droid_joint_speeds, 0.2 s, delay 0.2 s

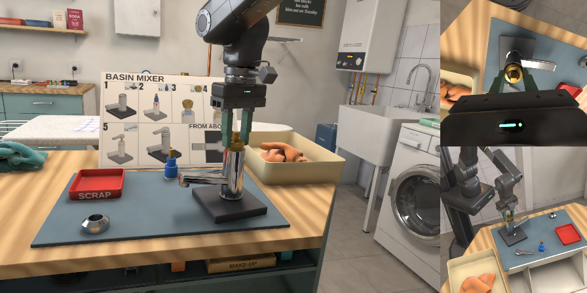R joints 16 34 83 0 63 3, 518 -202 161, 0 0 -100, 33 94 0, 37. Torso joints 469. Camera 199 318 330, 54 -79 -29, -81 -58 6

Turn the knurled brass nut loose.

[0.00, 0.00, 0.00, 0.00, -0.01, -2.07, 0.75, 0.000]
